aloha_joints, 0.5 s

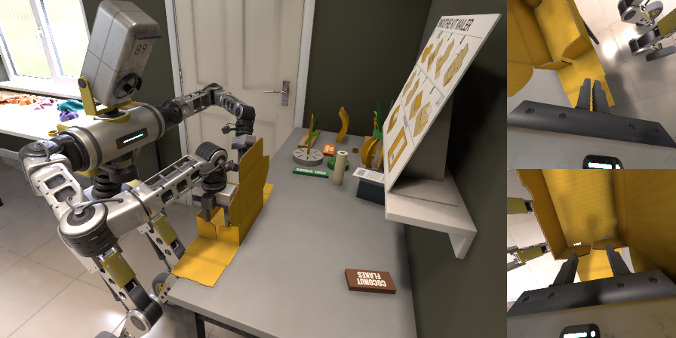R joints 82 22 -74 96 88 -98 157, 425 -30 901, -4 11 -99, 99 12 -2, 52. L joints 31 94 -31 128 111 -63 87, 340 267 903, 18 -47 -86, -78 47 -42, 6. Torso joints 321. Base. Camera 795 -565 1407, -39 79 -47, 89 45 2
[0.544, 1.638, -0.542, 2.241, 1.929, -1.098, 1.510, 0.05, 1.435, 0.382, -1.292, 1.680, 1.537, -1.713, 2.736, 0.48, 0.321, 0.000, 0.000, 0.000]

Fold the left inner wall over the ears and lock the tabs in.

[0.699, 1.809, -1.018, 2.041, 2.213, -0.913, 0.209, 0.00, 1.424, 0.382, -1.303, 1.676, 1.530, -1.709, 2.735, 0.48, 0.320, 0.000, 0.000, 0.000]
